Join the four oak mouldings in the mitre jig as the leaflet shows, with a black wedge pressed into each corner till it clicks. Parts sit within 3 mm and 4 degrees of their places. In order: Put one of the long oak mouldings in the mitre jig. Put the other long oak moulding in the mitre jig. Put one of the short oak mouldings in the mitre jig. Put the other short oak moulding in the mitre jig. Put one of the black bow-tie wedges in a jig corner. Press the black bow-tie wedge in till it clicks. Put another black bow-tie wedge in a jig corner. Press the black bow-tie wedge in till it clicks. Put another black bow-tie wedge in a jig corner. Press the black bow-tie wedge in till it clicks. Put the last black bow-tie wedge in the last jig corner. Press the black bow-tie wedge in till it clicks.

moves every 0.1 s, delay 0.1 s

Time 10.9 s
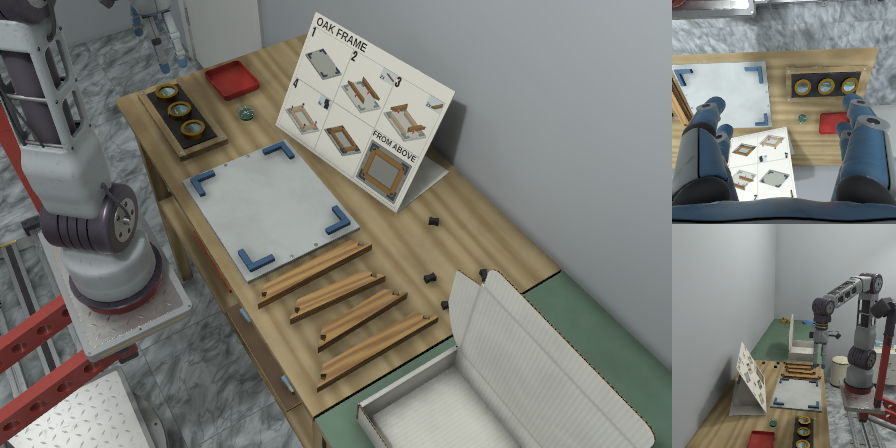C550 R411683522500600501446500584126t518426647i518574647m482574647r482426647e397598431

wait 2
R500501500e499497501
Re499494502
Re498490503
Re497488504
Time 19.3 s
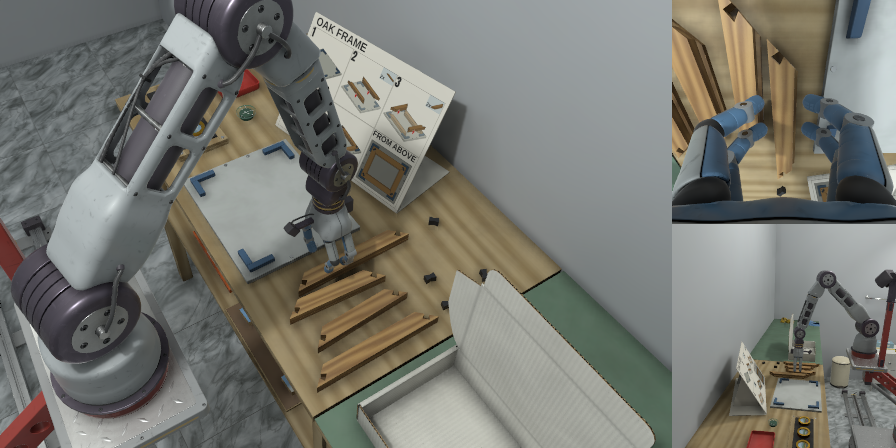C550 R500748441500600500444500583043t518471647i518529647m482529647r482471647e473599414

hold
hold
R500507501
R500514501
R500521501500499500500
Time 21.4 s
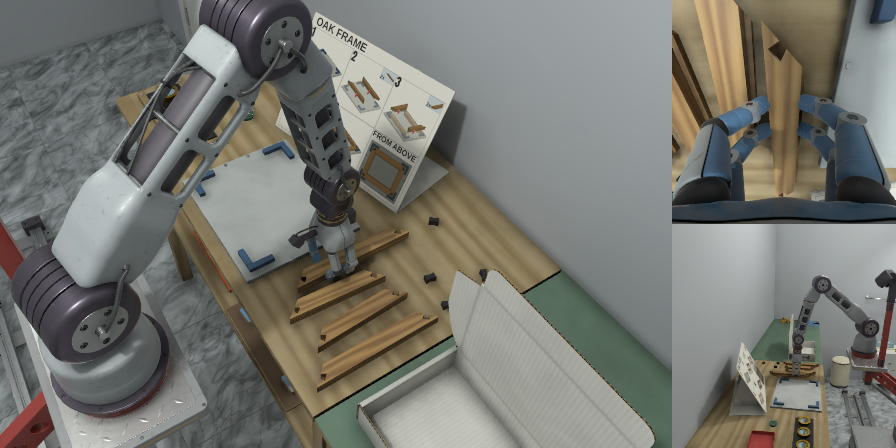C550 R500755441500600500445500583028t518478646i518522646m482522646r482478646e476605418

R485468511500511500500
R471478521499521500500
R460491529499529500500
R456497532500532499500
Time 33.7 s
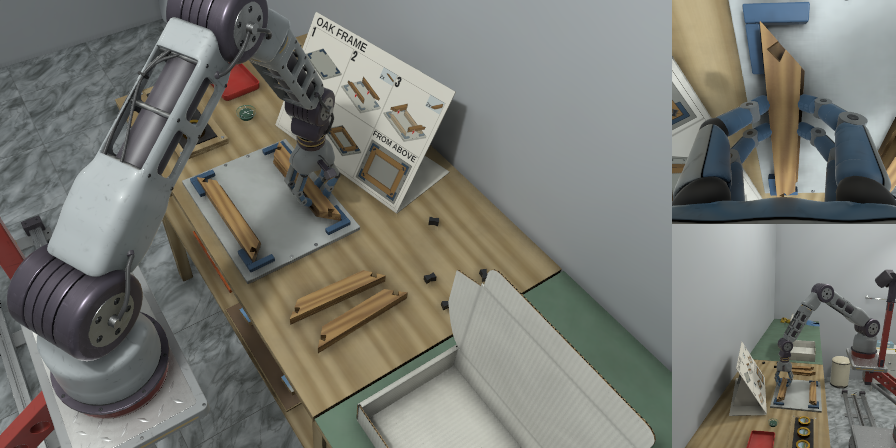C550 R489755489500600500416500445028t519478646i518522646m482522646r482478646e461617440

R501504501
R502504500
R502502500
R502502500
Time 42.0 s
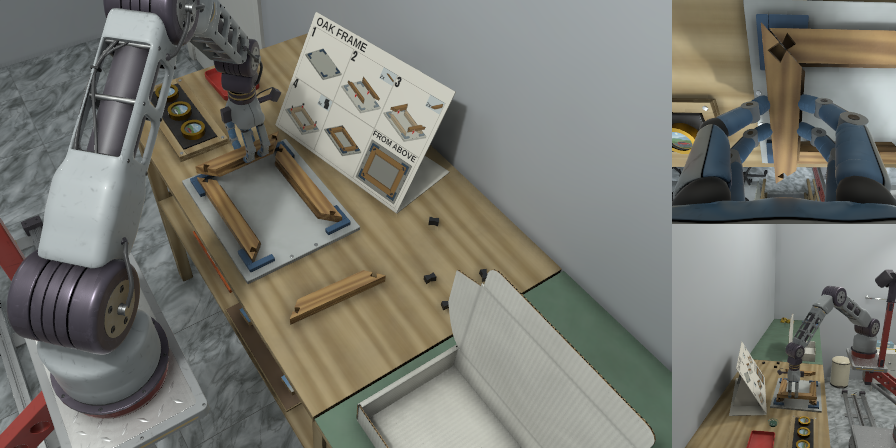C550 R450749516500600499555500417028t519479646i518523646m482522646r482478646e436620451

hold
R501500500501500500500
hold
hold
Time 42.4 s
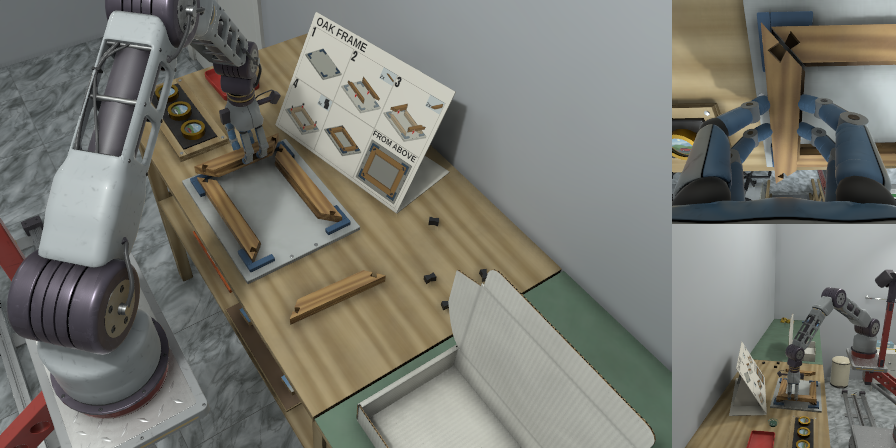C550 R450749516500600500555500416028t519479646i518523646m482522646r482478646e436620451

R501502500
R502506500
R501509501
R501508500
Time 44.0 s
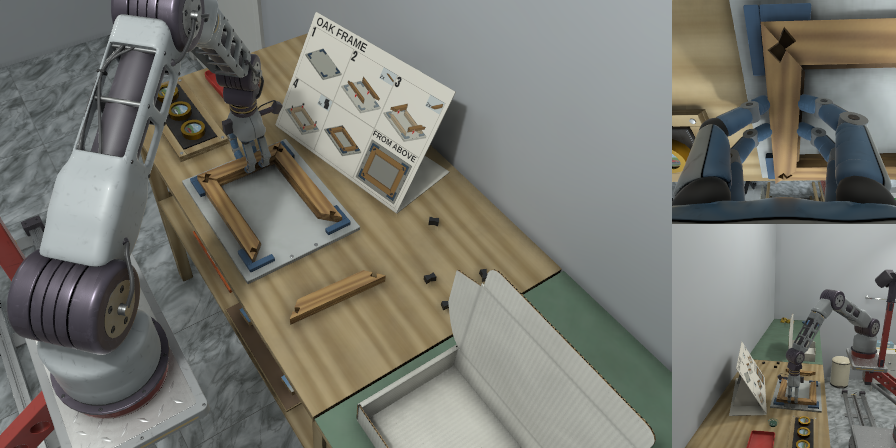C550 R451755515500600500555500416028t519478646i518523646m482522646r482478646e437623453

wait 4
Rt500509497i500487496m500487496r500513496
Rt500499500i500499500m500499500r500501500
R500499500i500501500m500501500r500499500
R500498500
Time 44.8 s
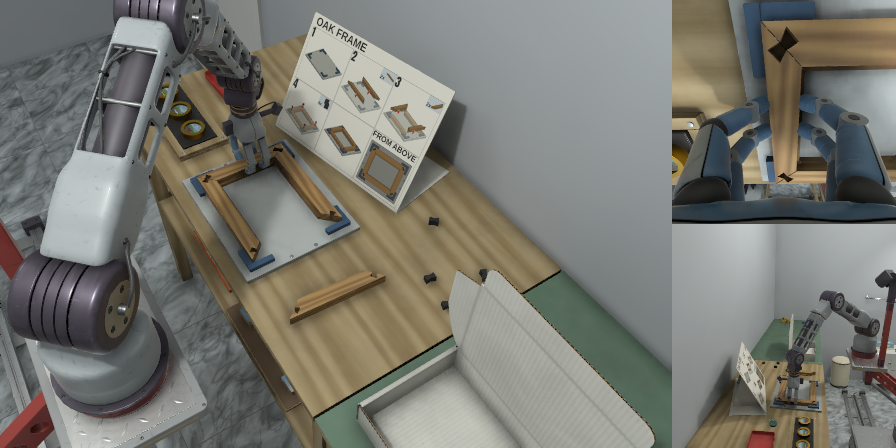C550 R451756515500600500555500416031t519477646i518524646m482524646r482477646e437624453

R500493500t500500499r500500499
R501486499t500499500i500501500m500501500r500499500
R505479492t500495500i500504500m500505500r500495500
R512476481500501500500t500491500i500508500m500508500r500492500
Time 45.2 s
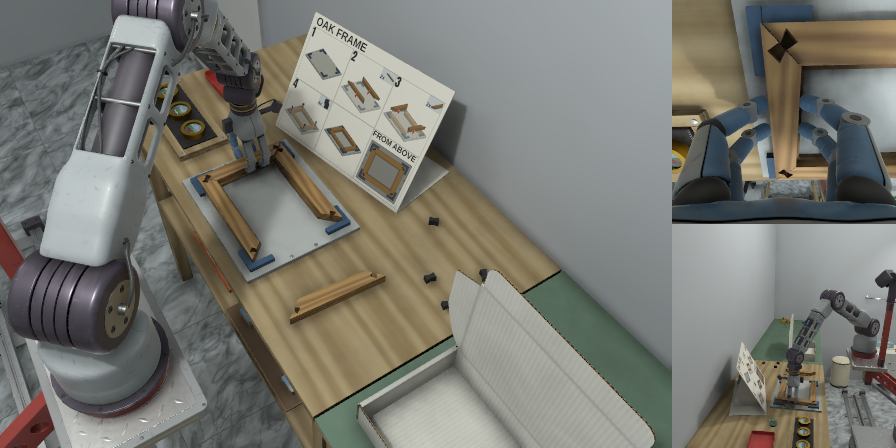C550 R451753515500600500555500417033t519476646i518525646m482525646r482476646e437620451

R521483466t500493500
R528493456i500504500r500496500
R533500449499501500500
R533500448
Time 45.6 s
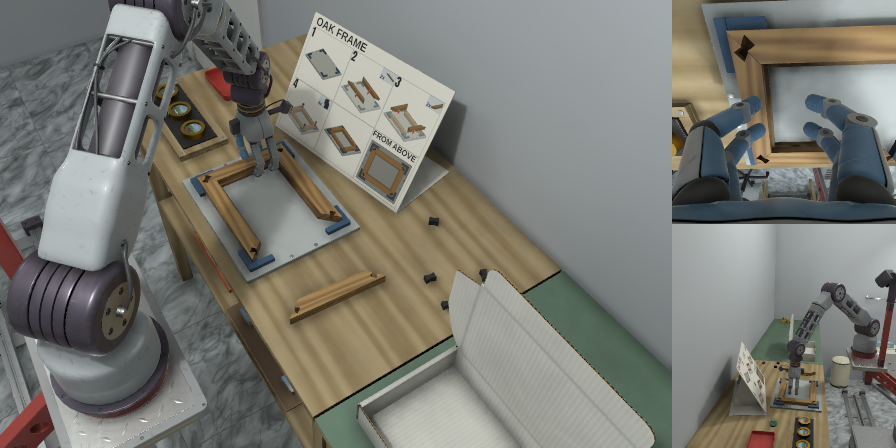C550 R460747501500600500554500416048t519468646i518532646m482532646r482468646e444611443

R533500448500501500500
R533500448500501500500
R533500448
R533500448499502500500
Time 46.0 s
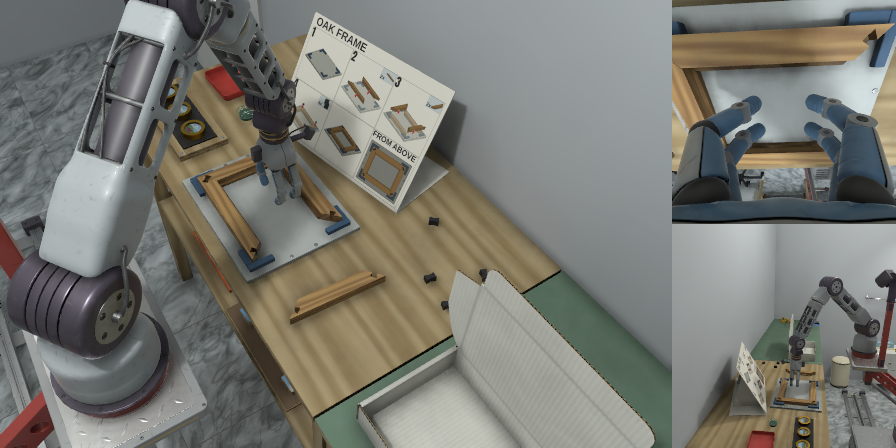C550 R474747480500600500553500415048t519468646i518532646m482532646r482468646e454604434

R533500448
R533500449
R532500449500501500500
R533500448
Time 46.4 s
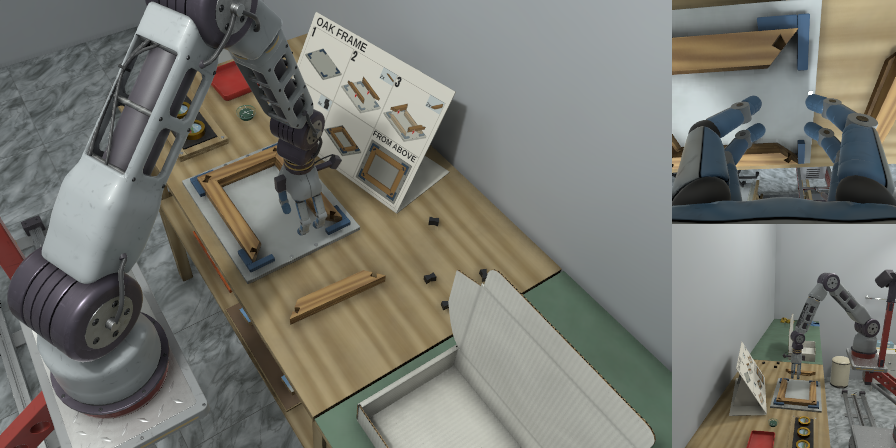C550 R489747457500600500551500414048t519468646i518532646m482532646r482468646e464600423

R533500448
R532500450499501500500
R528501456
R524501463499501499500
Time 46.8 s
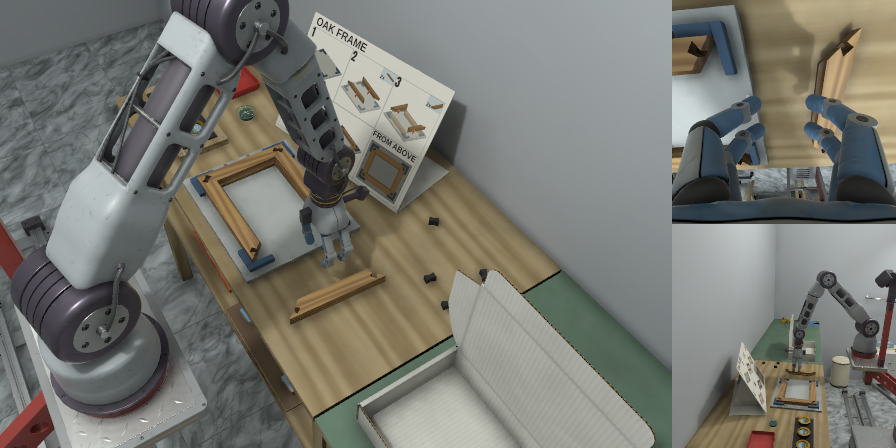C550 R502747437499600500550501413048t519468646i518532646m482532646r482468646e474599412

R517501472
R511500481
R506500491500501500500
hold
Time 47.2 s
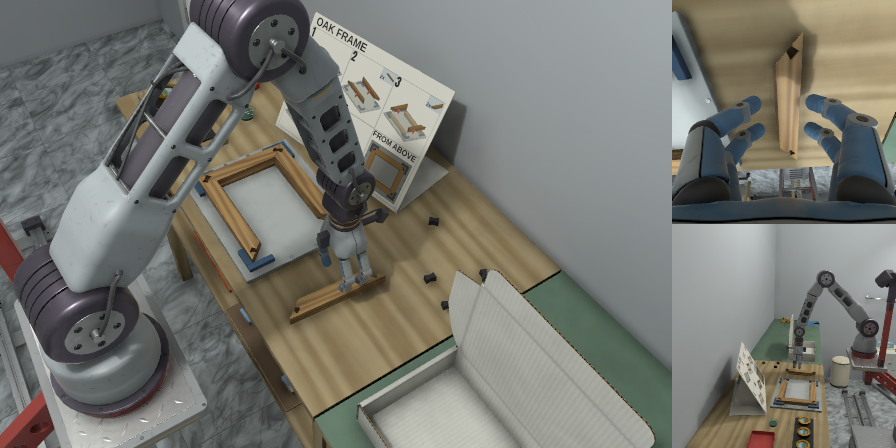C550 R507748429500600500549500413048t519468646i518532646m482532646r482468646e478598407

hold
hold
R500507500
R499514500
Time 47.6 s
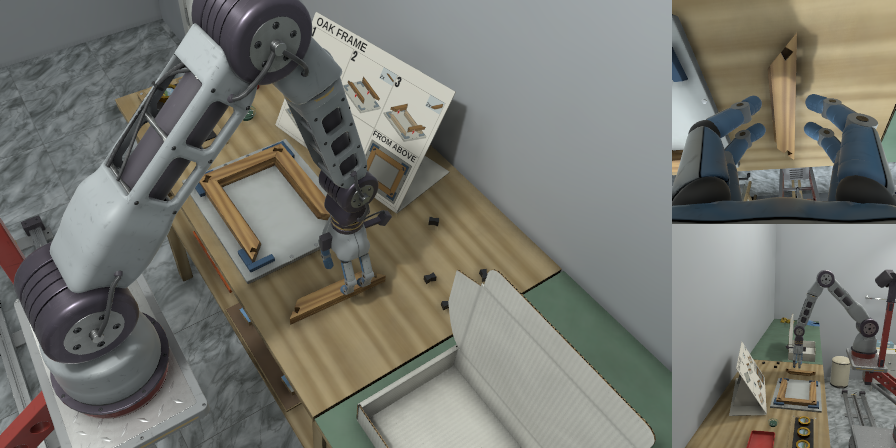C550 R507748429500600500549500413048t519468646i518532646m482532646r482468646e478599407

R499522499500499500500
R498524499i500499500m500498500r500501500
R499522499t500504500i500496500m500495500r500504500
R499516500
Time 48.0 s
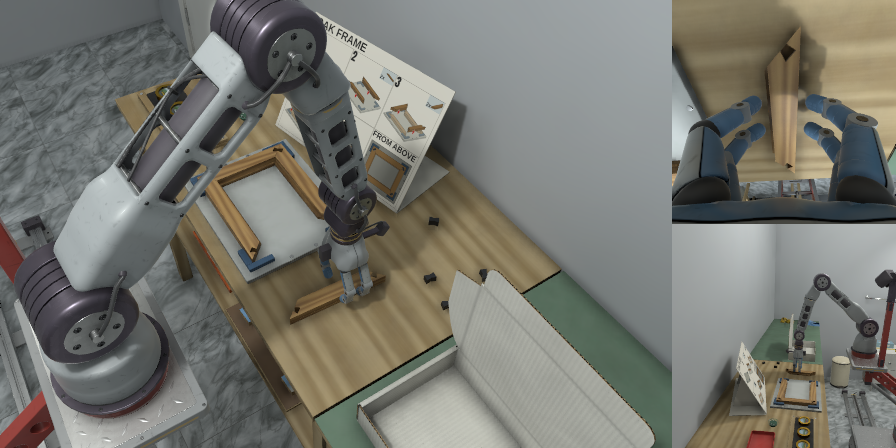C550 R507757428500600500550500413046t519469646i518531646m482531647r482469646e483605410

R500509500i500496500m500495500r500504500
Rt500504500i500496500m500495500r500504500
Ri500496500m500495500
Rt500503500i500496500m500495500r500504500
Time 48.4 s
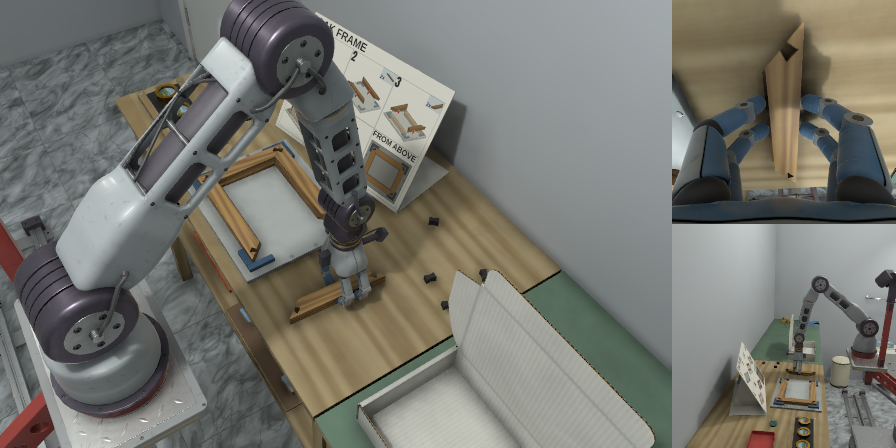C550 R507760428500600500550500413035t519475646i518525646m482525647r482475646e484607411

Rt500503501i500496501m500499500r500504501
Rt500503501i500496501m500501500
Rt500504500i500499500r500499500
Rt500505498i500491497m500489497r500509497
Rt500512495i500480492m500479493r500519493
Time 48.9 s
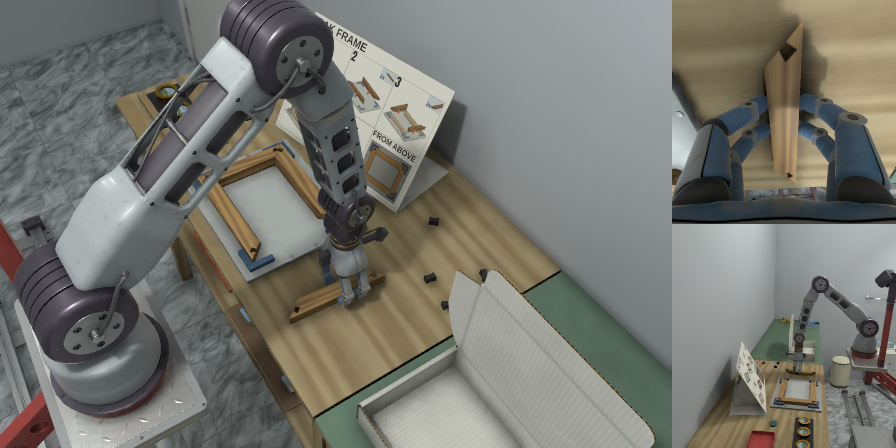C550 R507760428500600500550500413031t519477647i518524647m482524646r482476646e484607411

R500497500t500517493i500472488m500472489r500527489
R500490500m500474490
R500480500i500475490m500475490
R500471501
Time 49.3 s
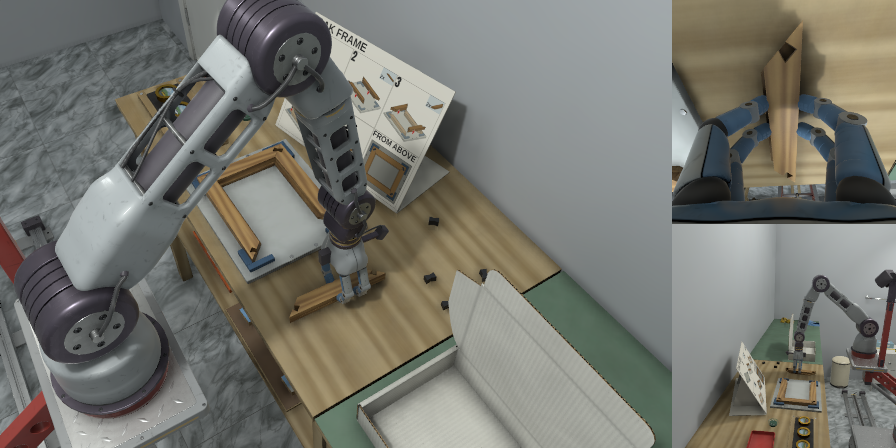C550 R507756428500600500550500413028t519478646i518522646m482522646r482477646e482604410

R494469510
R485477525500499500500
R476487539499498500500
R472495546500497500500
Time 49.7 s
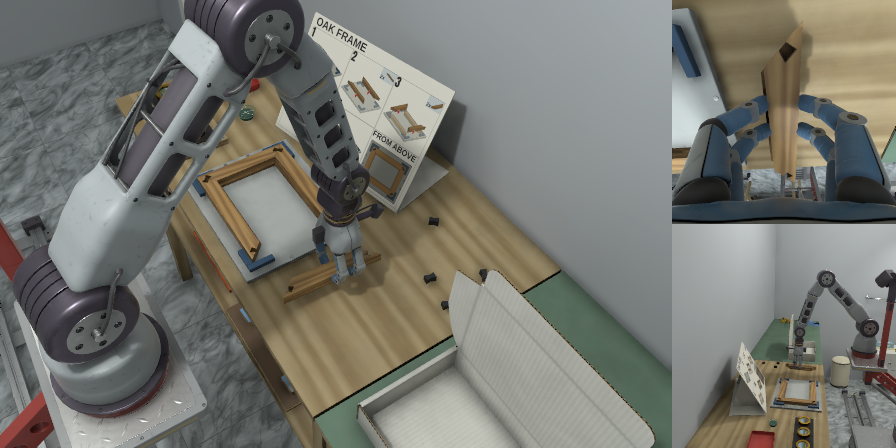C550 R501747437500600500551500414028t519478646i518522646m482522646r482477646e473598411

R470498548
R471500547500498500500
R473500544500498500500
R477501537500498501500
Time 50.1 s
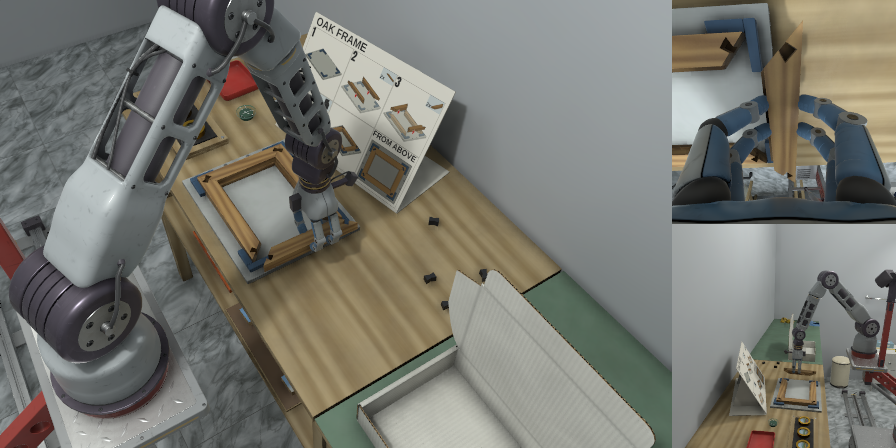C550 R490746455501600499553499415028t519478646i518522646m482522646r482477646e464599422

R483504527
R491508515
R496509506500499500500
hold
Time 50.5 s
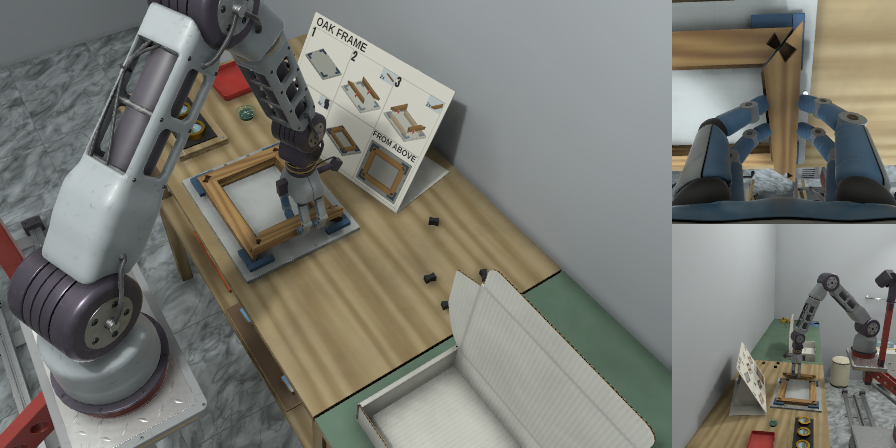C550 R485749463500600499554499416028t519478646i518522646m482522646r482477646e461602427

hold
R500499500501500500500
hold
hold
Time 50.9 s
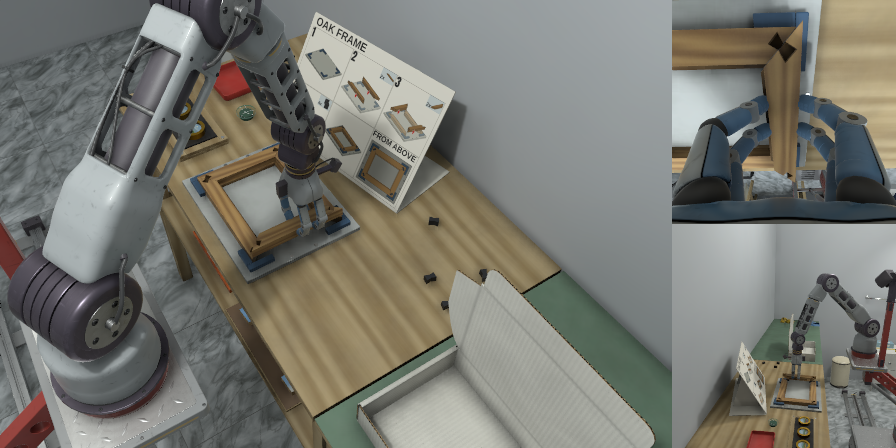C550 R485749463500600500555500416028t519478646i518522646m482522646r482477646e461602428

R502504499
R503508499
R503509499
R500507500
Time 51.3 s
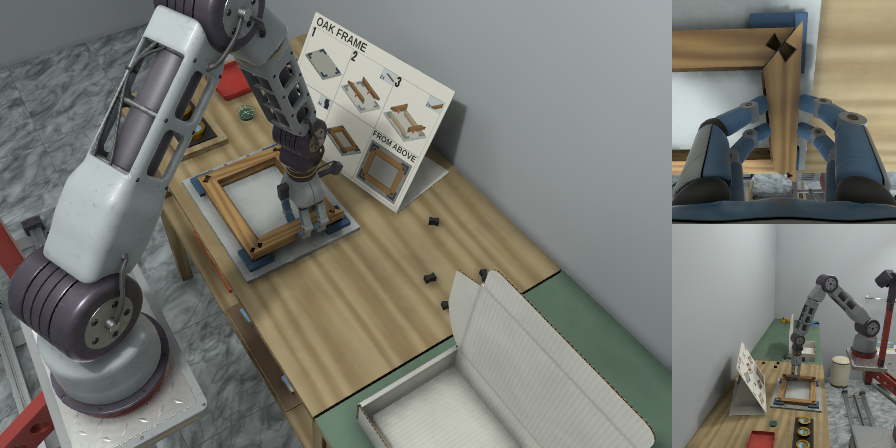C550 R485752463500600500555500416028t519478646i518522646m482522646r482477646e463604429

R498505502
R497504504
R498504504
R499506502
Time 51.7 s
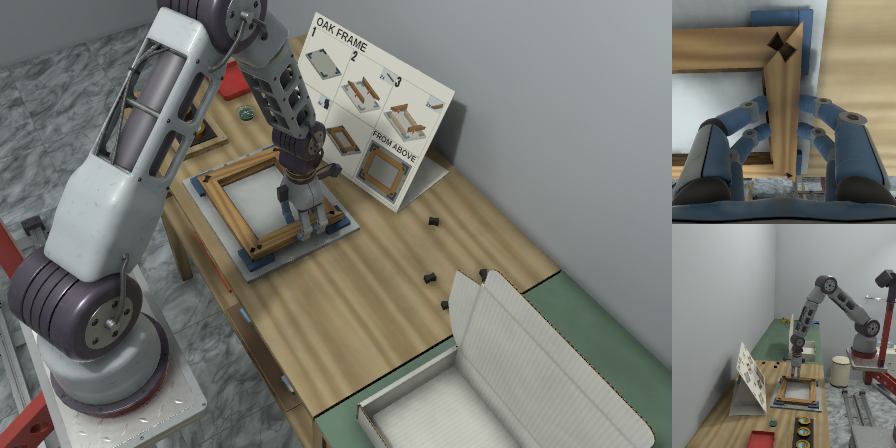C550 R485754464500600500555500416028t519478646i518522646m482522646r482478646e463606430

R499505501
R499503501
R498501500
R497501499
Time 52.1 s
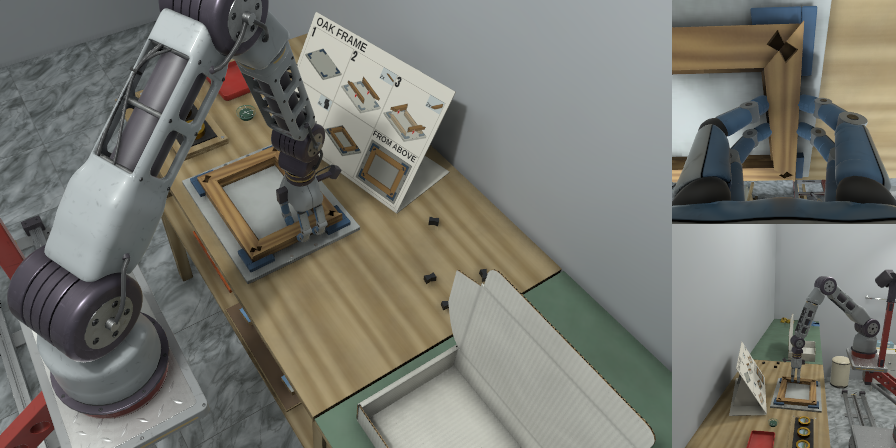C550 R484755464500600500555500416028t519478646i518522646m482522646r482478646e463607431

R497502499
R499504499
R501505499
R502505498
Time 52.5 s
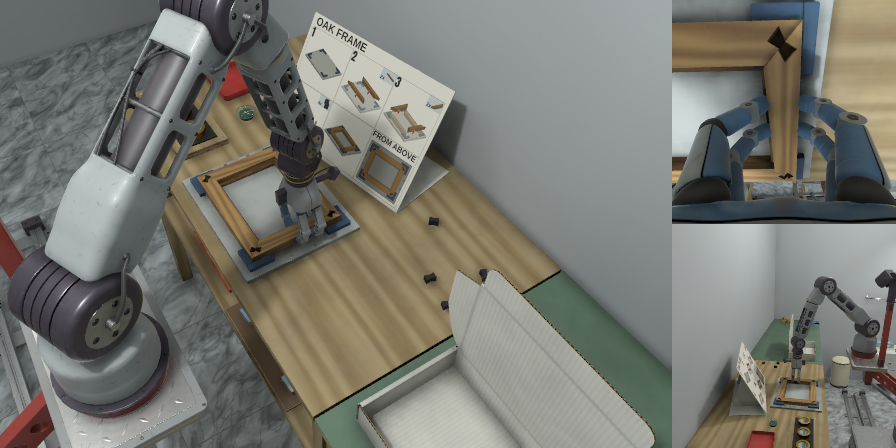C550 R484756464500600500555500416028t519478646i518522646m482522646r482478646e463608431

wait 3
Rt500513495i500481493m500481493r500520493
Rt500504498i500493498m500493498r500507498
R500499500t500499500i500501500m500501500r500500501
R500498500r500499500
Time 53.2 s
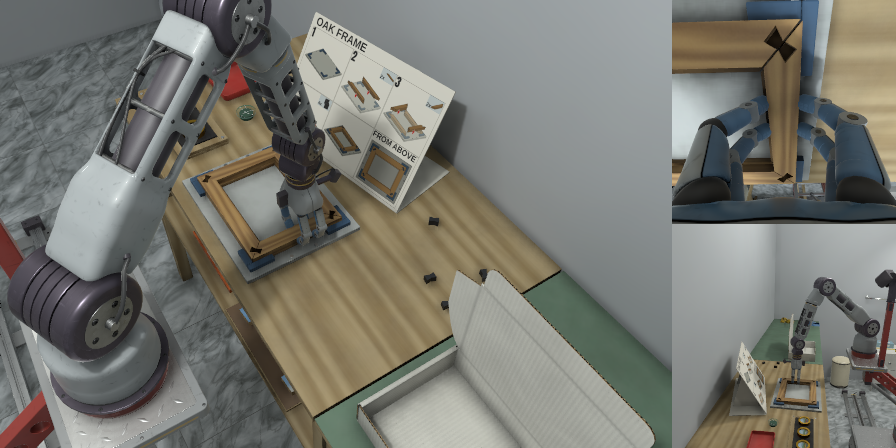C550 R484757463500600500555500416030t519476646i518522646m482522646r482477646e464608431

R500494500i500501500m500501500
R501487499
R507479497t500499500i500501500m500501500r500499500
R517476493500501500500i500501500r500499500
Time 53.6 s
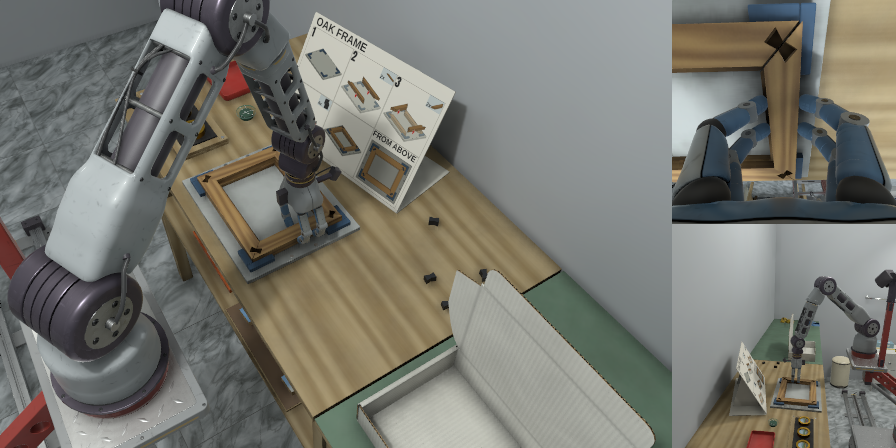C550 R485753463500600500555500416033t519476646i518524646m482524646r482475646e463605429

R532483486500502500500i500502500m500502500
R544493481500503500500t500499500i500502500m500502500r500499500
R551499477499503500500m500502500r500499500
R552500476499504500500t500499500i500501500r500499500
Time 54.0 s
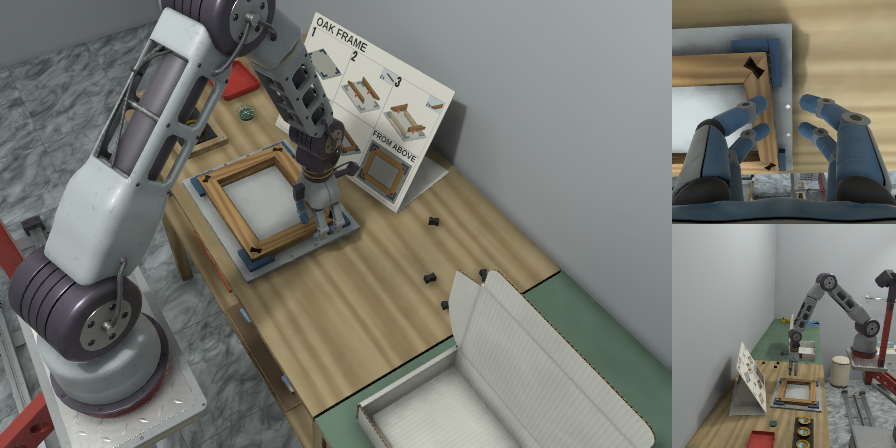C550 R498748457500600500552500415036t519474646i518526646m482526646r482474646e470603421

R552500476500504500500
R552501476500503500500r500499500
R553500476500503500500
R553500476500503499500
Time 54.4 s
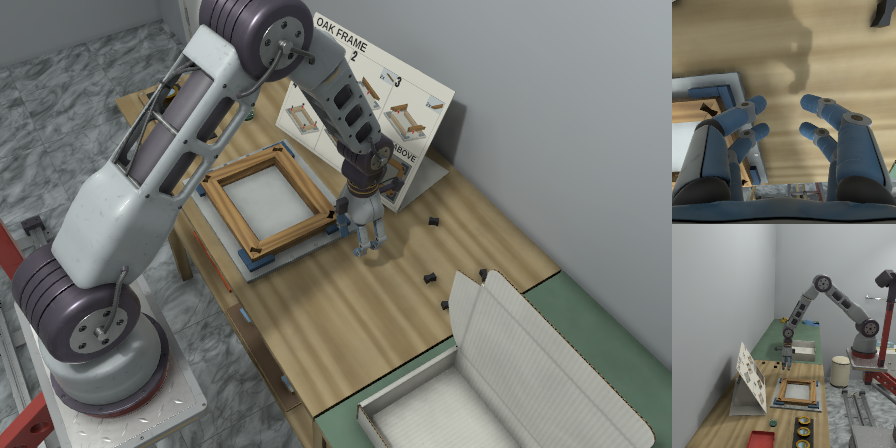C550 R520748448499600500548500412037t519474646i518526646m482527646r482473646e482607414

R552500476500504499500
R549501478500503499500
R543502480500503500500
R535505484
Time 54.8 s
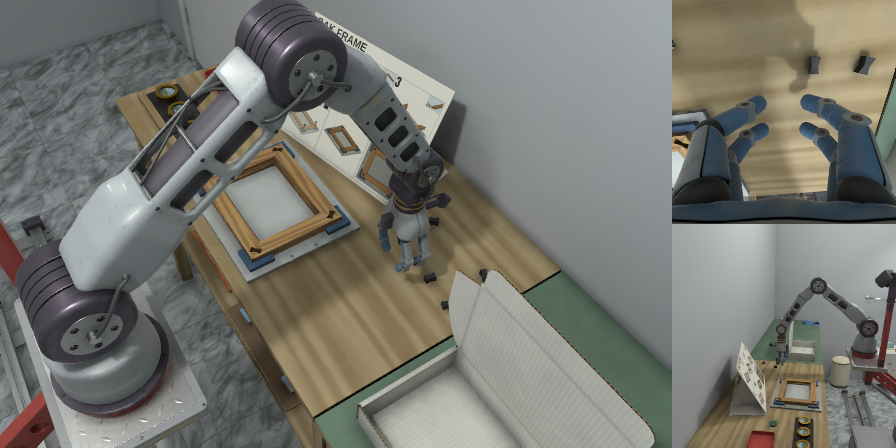C550 R542748438500600500544500410037t519474646i518526646m482527646r482473646e492612407

R522509490500502500500
R510511496
R502508499
hold
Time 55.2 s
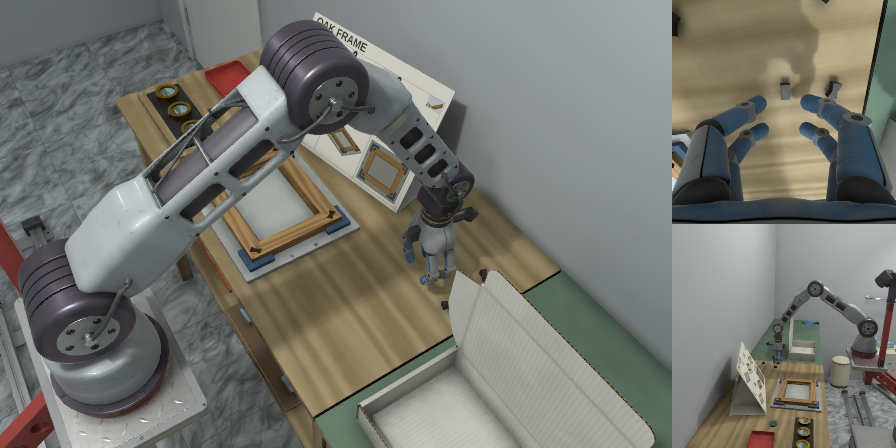C550 R548751435499600500542500409037t519474646i518526646m482527646r482473646e496617405

hold
R500500500
hold
R500503500t500502500i500497500m500497500r500503500
R499508500t500504500i500496500m500495500r500505500
